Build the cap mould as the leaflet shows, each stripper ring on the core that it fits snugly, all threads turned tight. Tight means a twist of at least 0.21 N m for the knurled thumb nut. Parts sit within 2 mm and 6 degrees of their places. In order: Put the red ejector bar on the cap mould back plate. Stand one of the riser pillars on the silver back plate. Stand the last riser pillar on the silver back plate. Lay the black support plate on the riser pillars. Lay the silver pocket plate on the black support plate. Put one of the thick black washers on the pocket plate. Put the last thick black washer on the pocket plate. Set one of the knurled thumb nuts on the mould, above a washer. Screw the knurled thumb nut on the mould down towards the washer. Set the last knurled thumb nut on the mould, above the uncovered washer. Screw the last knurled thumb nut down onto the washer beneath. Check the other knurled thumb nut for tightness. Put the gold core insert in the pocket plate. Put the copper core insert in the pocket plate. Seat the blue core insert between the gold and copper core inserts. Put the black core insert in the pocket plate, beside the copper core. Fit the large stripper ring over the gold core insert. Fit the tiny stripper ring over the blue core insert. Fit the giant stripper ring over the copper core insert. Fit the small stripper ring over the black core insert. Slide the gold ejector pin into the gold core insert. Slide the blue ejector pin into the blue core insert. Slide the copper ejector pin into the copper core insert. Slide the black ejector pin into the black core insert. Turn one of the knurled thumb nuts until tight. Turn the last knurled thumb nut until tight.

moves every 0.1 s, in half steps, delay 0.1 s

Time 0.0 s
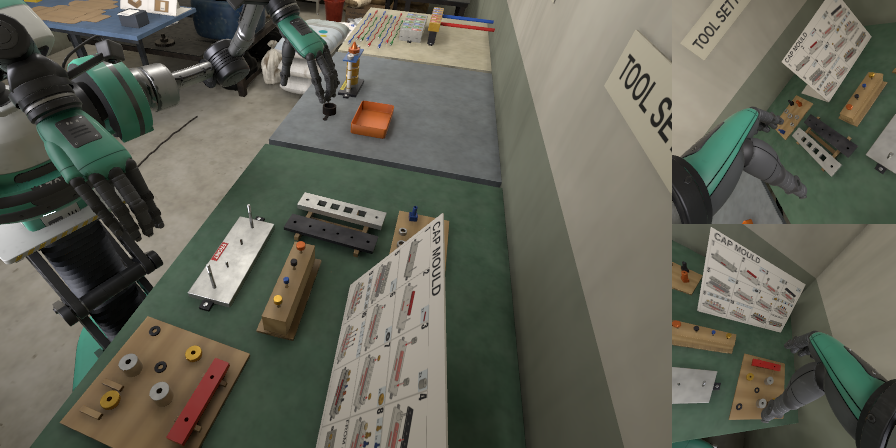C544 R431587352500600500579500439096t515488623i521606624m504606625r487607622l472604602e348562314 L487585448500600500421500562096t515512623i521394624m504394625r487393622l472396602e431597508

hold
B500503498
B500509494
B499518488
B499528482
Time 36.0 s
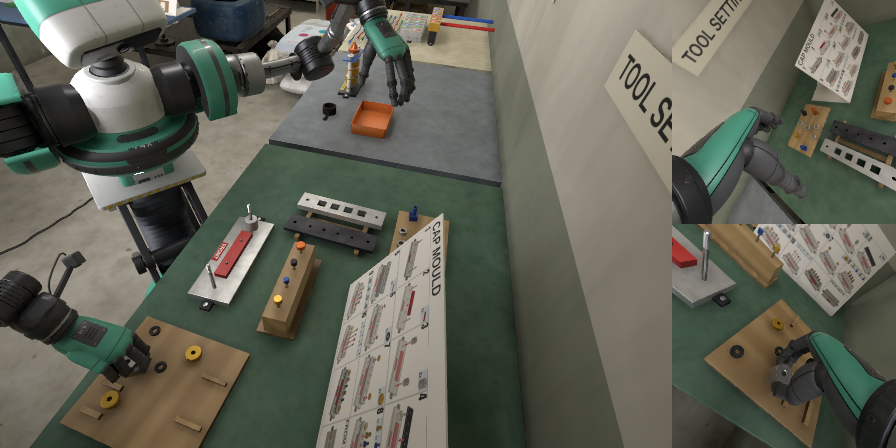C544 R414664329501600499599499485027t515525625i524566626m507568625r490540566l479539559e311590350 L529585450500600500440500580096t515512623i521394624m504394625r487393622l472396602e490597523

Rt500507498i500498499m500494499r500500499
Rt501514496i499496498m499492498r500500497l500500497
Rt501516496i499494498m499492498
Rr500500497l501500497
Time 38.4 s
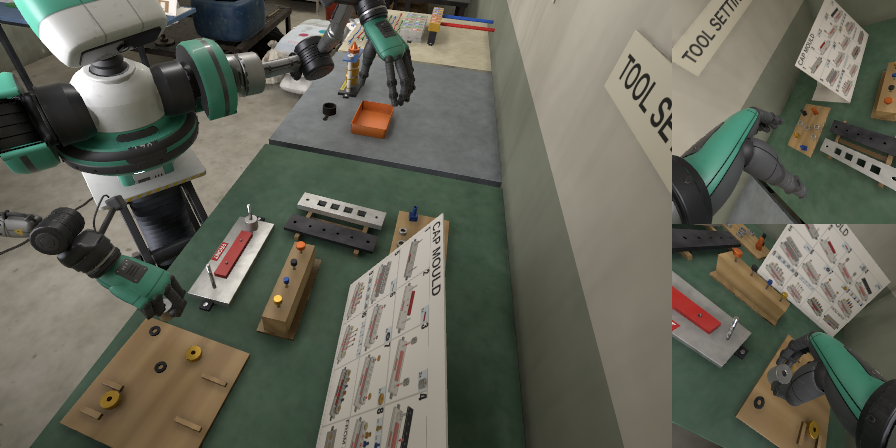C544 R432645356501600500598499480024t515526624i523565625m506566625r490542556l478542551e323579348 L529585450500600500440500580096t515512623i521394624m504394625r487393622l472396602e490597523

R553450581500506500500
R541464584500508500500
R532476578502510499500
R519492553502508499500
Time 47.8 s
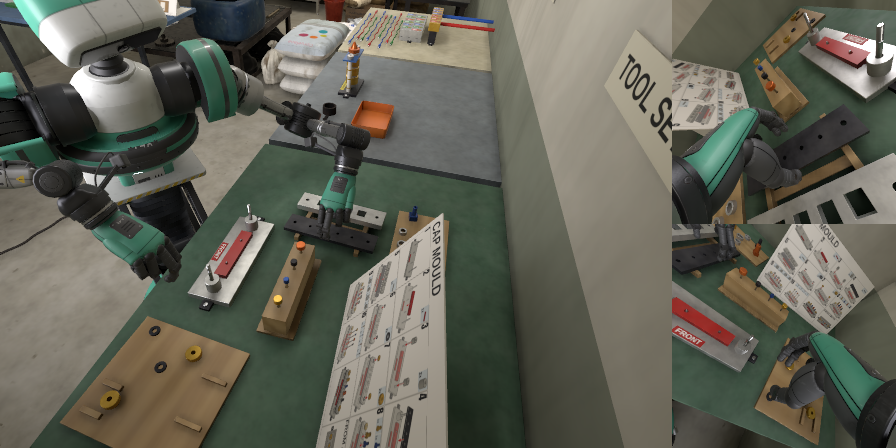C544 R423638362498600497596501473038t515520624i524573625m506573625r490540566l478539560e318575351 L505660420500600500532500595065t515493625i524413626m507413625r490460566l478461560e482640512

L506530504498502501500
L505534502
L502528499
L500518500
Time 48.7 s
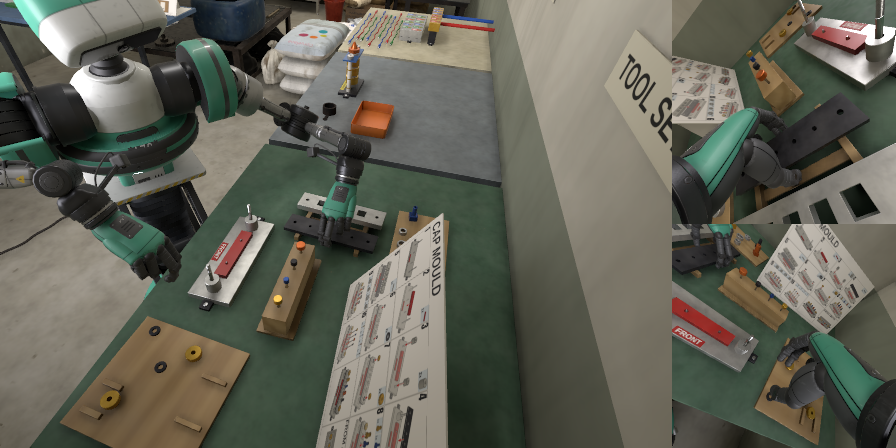C544 R423638362498600497596501473038t515520624i524573625m506573625r490540566l478539560e318575351 L506667420499600500532501595061t515491625i524415626m507415625r490460566l478461560e479642513

Lt500496500i500504500m500505500
Lt500497500i500504500m499500500
Lt500496500i500499500m500499500
Li500499500
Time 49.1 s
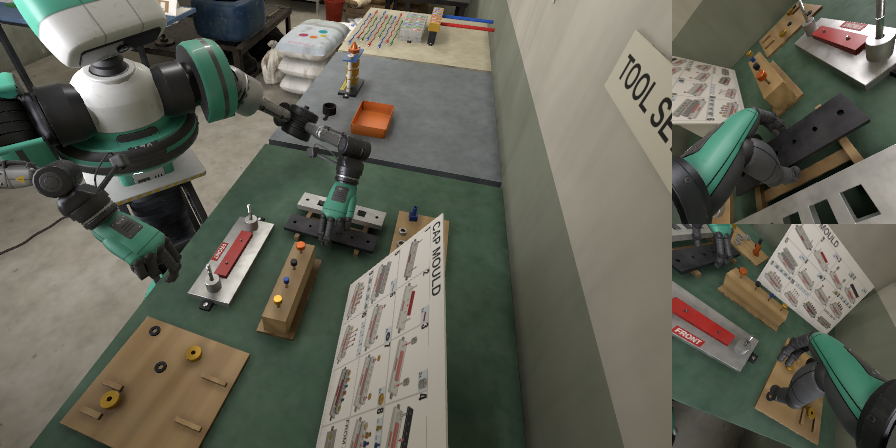C544 R423638362498600497596501473038t515520624i524573625m506573625r490540566l478539560e318575351 L506667420499600500532501595055t515487625i524417626m506416625r490460566l478461560e479642513

Lt500496500
Lt500496500i500499500
Lt500501500
Lt500488498i499507499m499507499r500500498l501500499
Lt502474494i499514498m499514497r500500497l501500497
Lt503463489i499519497m499519495
Lm500517496r500500497l501500497
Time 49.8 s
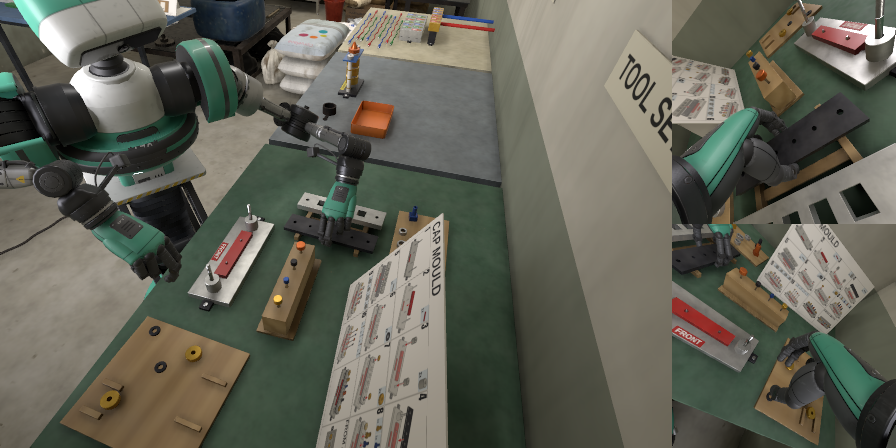C544 R423638362498600497596501473038t515520624i524573625m506573625r490540566l478539560e318575351 L506667420499600500532501595050t515483624i524418625m506418625r490460564l479461557e479642513

Lt503463488i499520497m500519495r500500497l501500498
Ll500500498
Lr500500497l500500498
hold
Lr500499497l500499498
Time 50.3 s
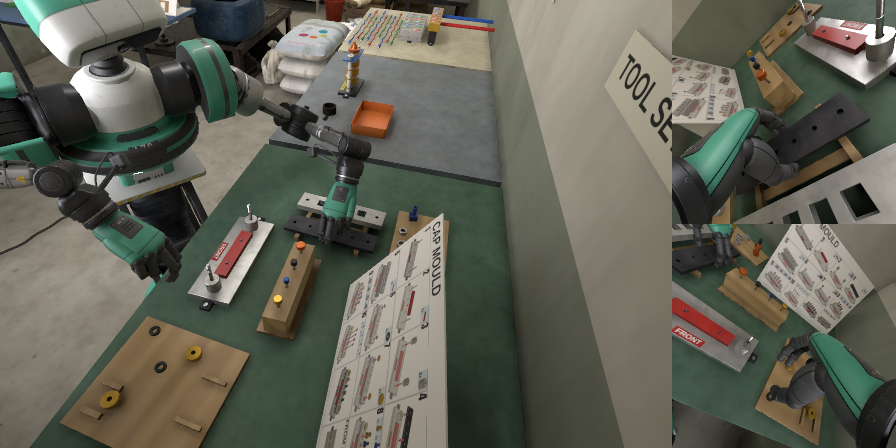C544 R423638362498600497596501473038t515520624i524573625m506573625r490540566l478539560e318575351 L506667420499600500532500595050t515483624i524418625m507418625r490460560l479461554e479642513

hold
L497496499
Lr500499498l500499498
L497496499500500500500
hold
Lr499499499l500499499
L500488500
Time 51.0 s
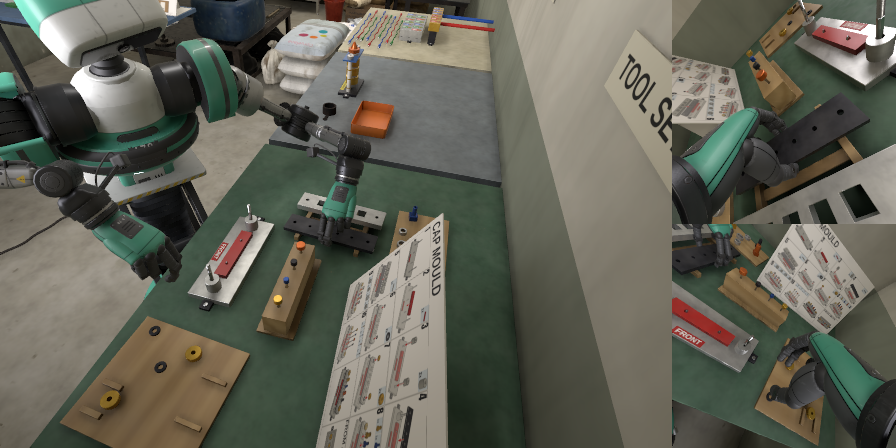C544 R423638362498600497596501473038t515520624i524573625m506573625r490540566l478539560e318575351 L506667420499600500532500595050t515483624i524418625m507418625r490459556l478459551e479642513

L500474500
L497454499500502500500
L490432498500506500500
L473418495499520498500
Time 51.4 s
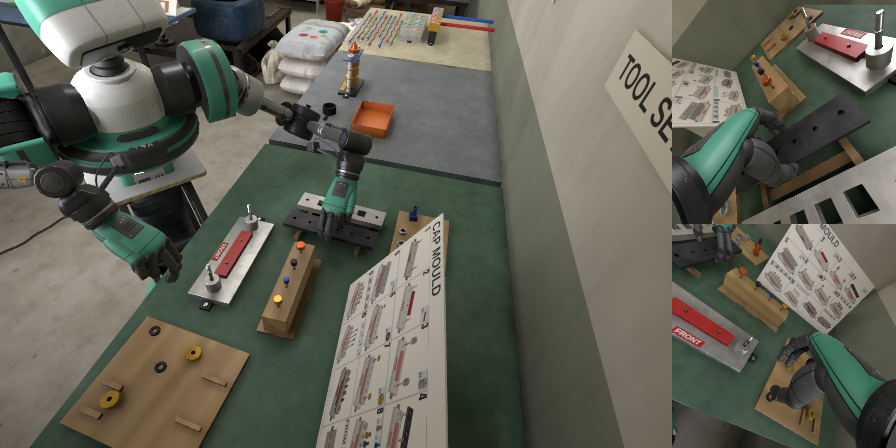C544 R424638362498600497596501473038t515520624i524573625m506573625r490540566l478539560e318575351 L505660420499600500534500594050t515483624i524418625m507418625r490458556l478458551e482640511

L449420492499538498500
L432436484500552500500e526490454
L427452473500558500500
L427462465500562500500
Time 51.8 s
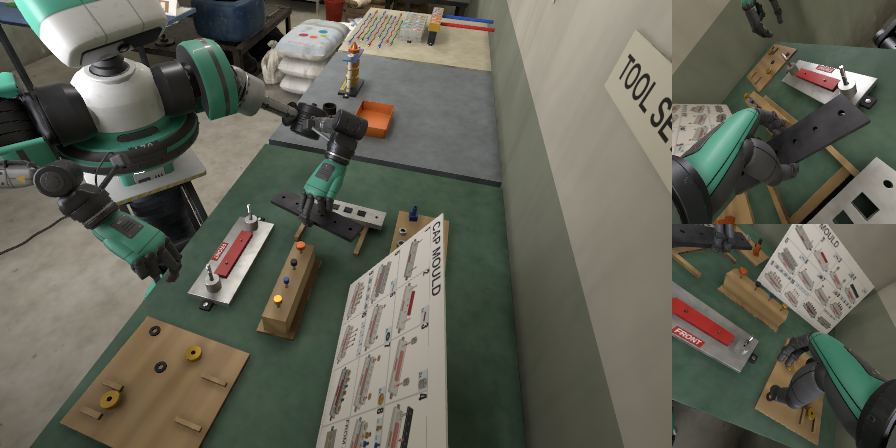C544 R423638362498600497596501473038t515520624i524573625m506573625r490540566l478539560e318575351 L493647416500600500565500576050t515483624i524418625m507418625r490458556l478458551e488637502

L430466456501562502500e524490417
L431466454499562503500e527474420
L429466455498562501500e527460422
L423468460500562500500e520458423
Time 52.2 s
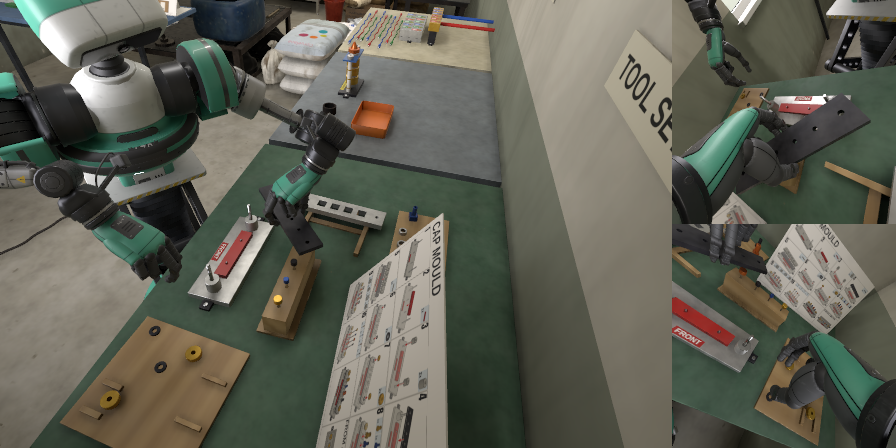C544 R423638362498600497596501473038t515520624i524573625m506573625r490540566l478539560e318575351 L478641407500600501592500538050t515483624i524418625m507418625r490458556l478458551e494632485

L416468465498560501500e515456421
L409474473498560501500e509458427
L402478481498558501500e503458429
L410494489500550500500e498470441
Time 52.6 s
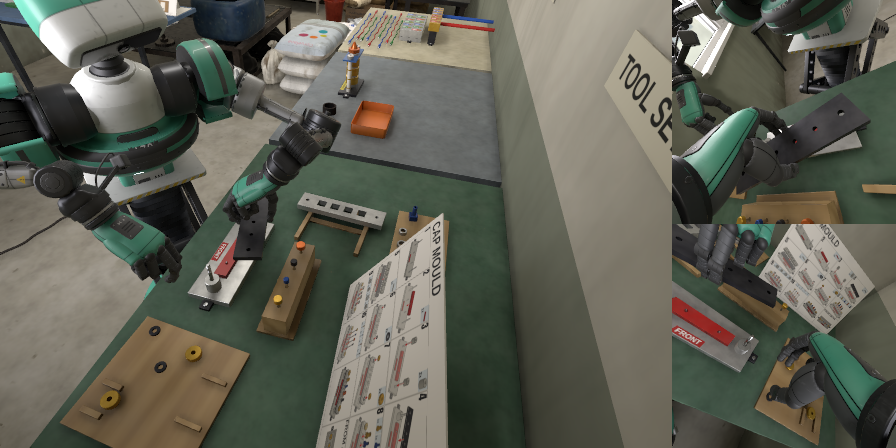C544 R423638362498600497596501473038t515520624i524573625m506573625r490540566l478539560e318575351 L456637400500600500599500489050t515483624i524418625m507418625r490458556l478458551e496623468

L431516496500538500500e491496458
L457526499499524503500e489512477
L480524501499510503500e493514495
L494516501e496508502
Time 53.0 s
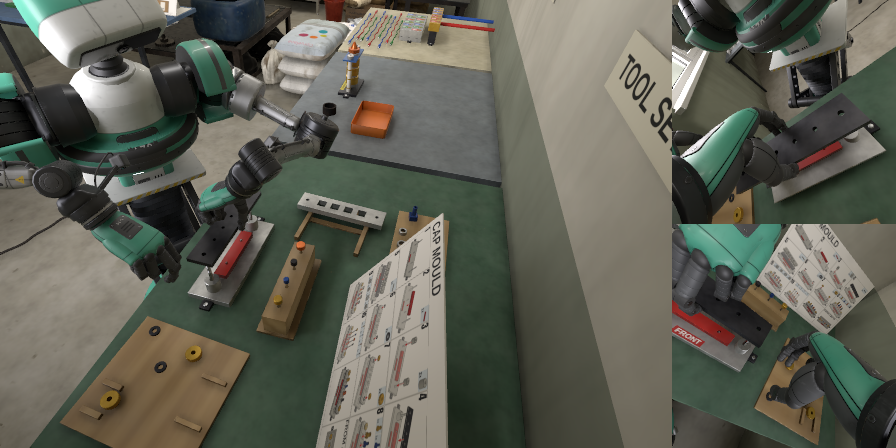C544 R423638362498600497596501473038t515520624i524573625m506573625r490540566l478539560e318575351 L448643399500600500596500474050t515483624i524418625m507418625r490458556l478458551e494624462

L498506501500500500500e499504503
L500498500e501500502
Lt505463488i497519497r500499500
hold
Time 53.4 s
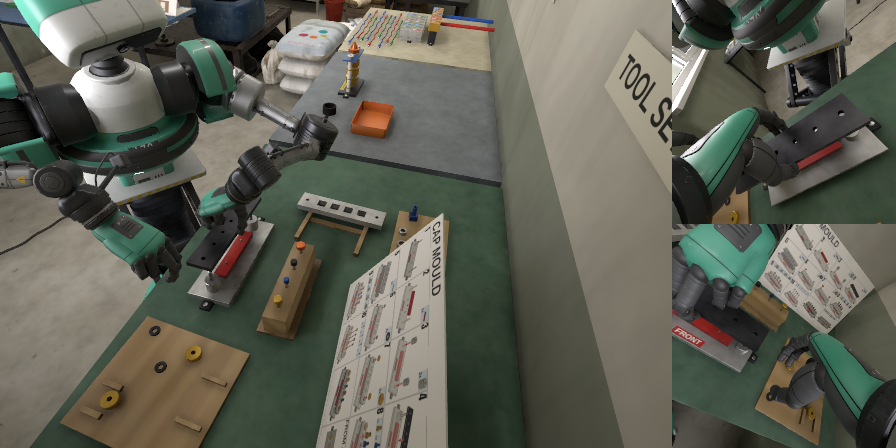C544 R423638362498600497596501473038t515520624i524573625m506573625r490540566l478539560e318575351 L448645399500600500596500474050t515483624i524418625m507418625r490458556l478458551e494624462

hold
hold
hold
hold
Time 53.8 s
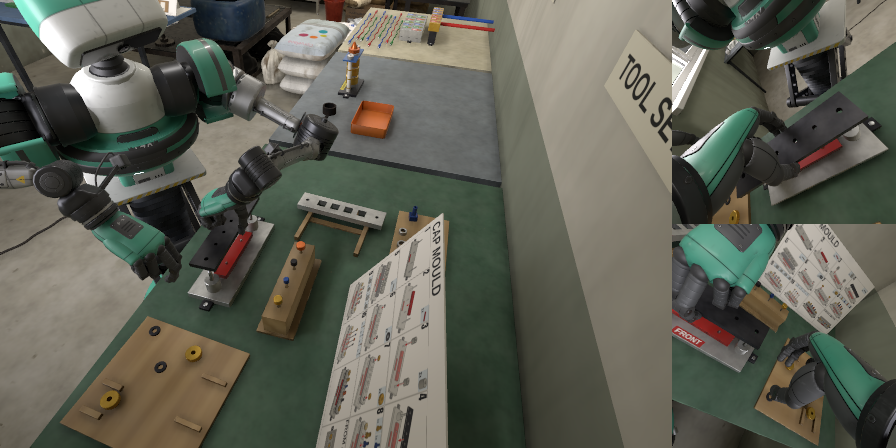C544 R423638362498600497596501473038t515520624i524573625m506573625r490540566l478539560e318575351 L448645399500600500596500474050t517483624i523418625m506419625r490457556l478458551e494624462

Lt501463488i499520497m499518496
hold
hold
L499496503500504500500
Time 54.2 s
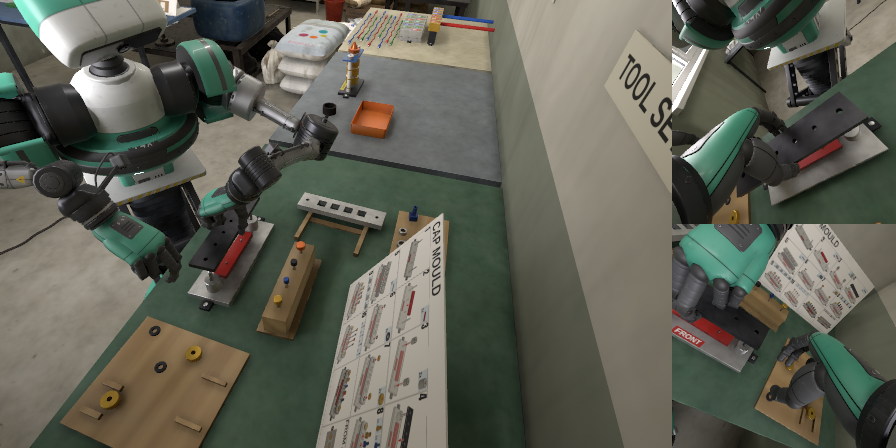C544 R423638362498600497596501473038t515520624i524573625m506573625r490540566l478539560e318575351 L448645399500600500596500474050t516483624i523418625m506418625r490457556l478458551e494624462

L501500502501506497500
L500500500501506497500
Le504488498
hold
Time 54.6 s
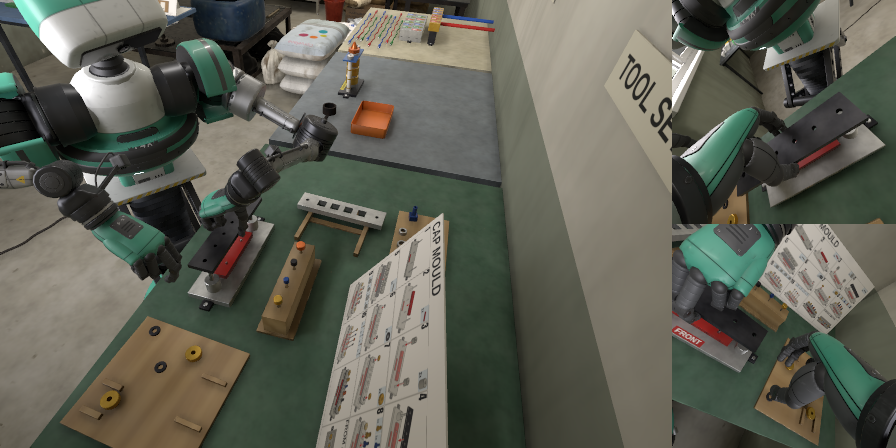C544 R423638362498600497596501473038t515520624i524573625m506573625r490540566l478539560e318575351 L448646399501600501595499470050t516483624i523418625m506418625r490457556l478458551e494624462

hold
L499494503
hold
hold
hold
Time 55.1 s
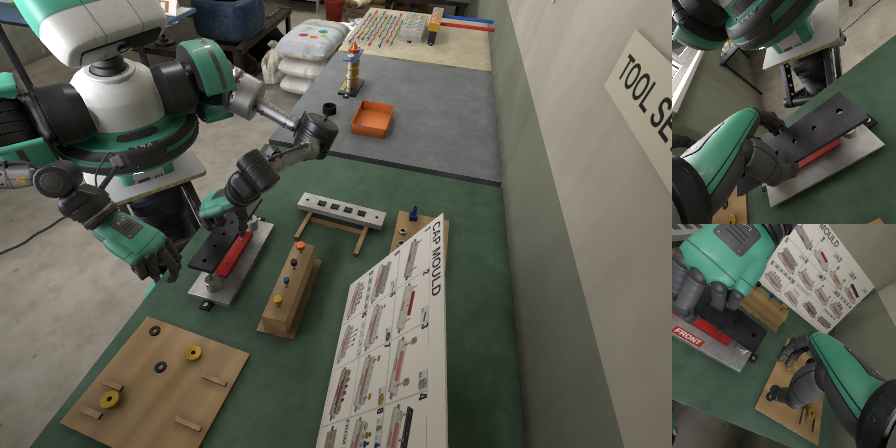C544 R423638362498600497596501473038t515520624i524573625m506573625r490540566l478539560e318575351 L448646399501600501595499470050t516483624i523418625m506418625r490457556l478458551e494623462

L501496502498498501500
L501498502496496502500
L499500503t501463488m500519495
L499502503
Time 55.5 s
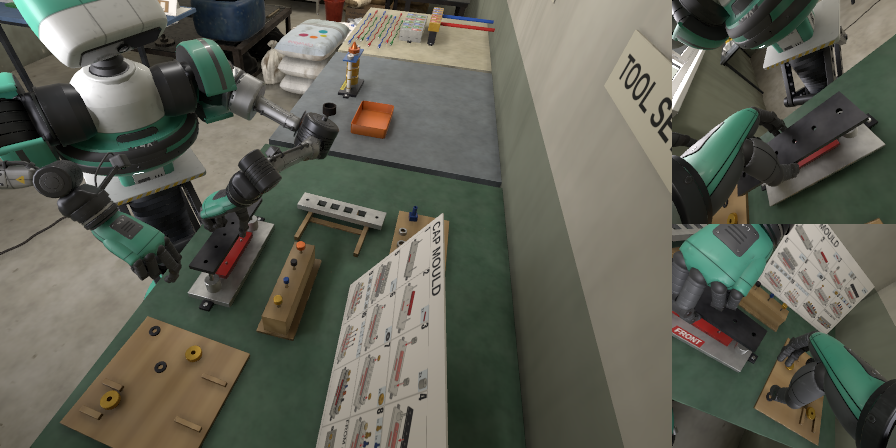C544 R423638362498600497596501473038t515520624i524573625m506573625r490540566l478539560e318575351 L449647399500600499596500472050t516483624i523418625m506418625r490457556l478458551e494624463

L499504503
L498502501
L500500500
L500496500
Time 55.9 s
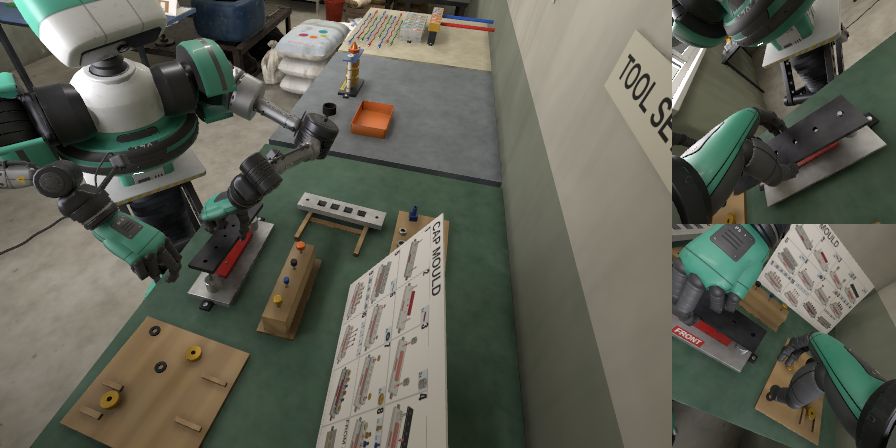C544 R423638362498600497596501473038t515520624i524573625m506573625r490540566l478539560e318575351 L448649399500600499596500472050t514483624i523418625m506418625r490457556l478458551e494625464

hold
hold
L498488501
L498482501
L498478501502500499500
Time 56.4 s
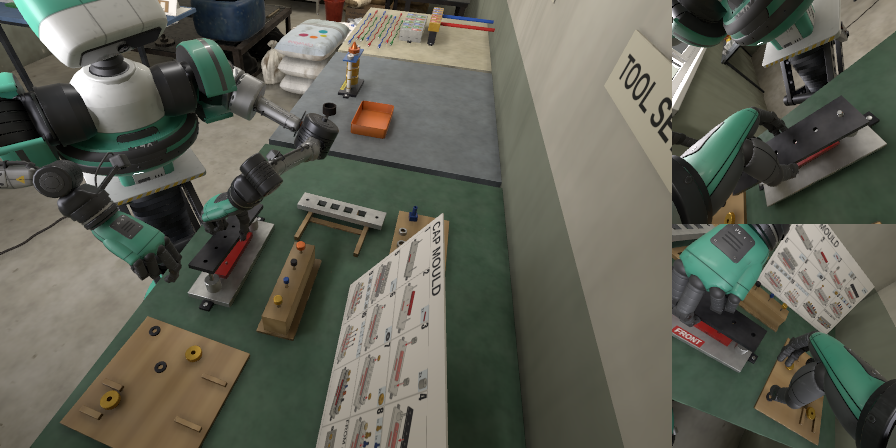C544 R423638362498600497596501473038t515520624i524573625m506573625r490540566l478539560e318575351 L448648399500600499596500472050t514483624i523418625m506418625r490457556l478458551e494624464

L500480500504500500500
hold
L498490501
hold
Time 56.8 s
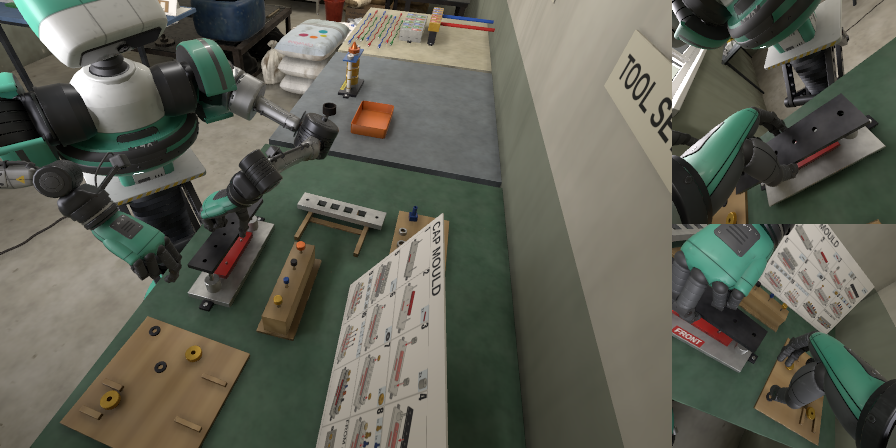C544 R423638362498600497596501473038t515520624i524573625m506573625r490540566l478539560e318575351 L449646399500600501596500472050t514483624i523418625m506418625r490457556l478458551e494624463

hold
hold
hold
Lt504463488i499519497
